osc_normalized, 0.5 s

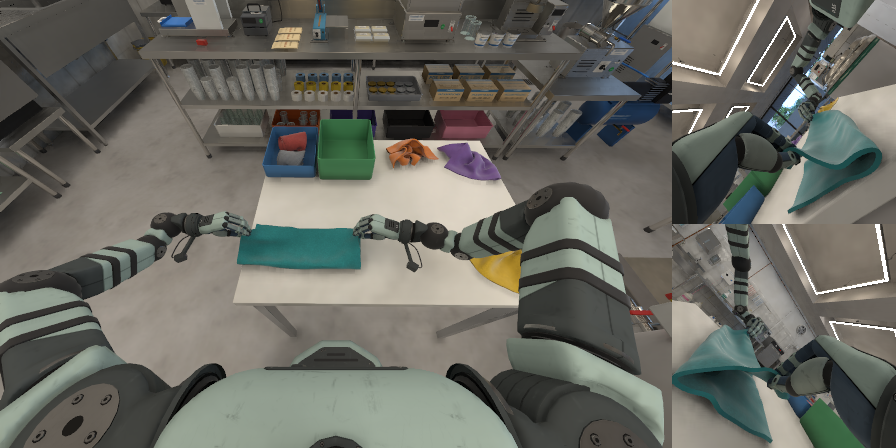R 455 -60 866, 17 72 -67, 15 65 74, 0, tips 12 30 106, 14 43 106, 6 42 107, -10 38 102. L 459 258 864, 5 -75 -66, -5 66 -75, 0, tips 12 -31 106, 16 -43 106, 4 -43 107, -11 -38 102. Base. Head 0 56. Camera 126 1 1410, 56 0 -83, 0 -100 0

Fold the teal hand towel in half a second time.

[-0.051, 0.010, 0.105, -0.014, 0.001, 0.019, 1.00, 0.000, 0.000, 0.000, 0.000, 0.000, 0.000, 0.000, 0.000, 0.000, 0.000, 0.000, 0.000, -0.057, 0.017, 0.108, 0.027, 0.003, 0.003, 1.00, 0.000, 0.000, 0.000, 0.000, 0.000, 0.000, 0.000, 0.000, 0.000, 0.000, 0.000, 0.000, 0.000, 0.000, 0.000, 0.000, 0.000]
